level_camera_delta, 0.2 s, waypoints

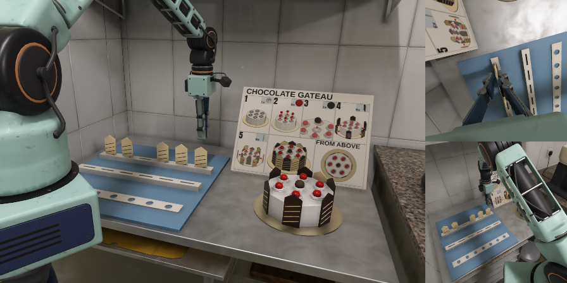R -26 304 949, 1 100 1, -30 1 -95, 12. Base. Camera 1251, 1 33 94, 100 -2 0

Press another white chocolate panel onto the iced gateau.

R495502502500499501500 B500500500
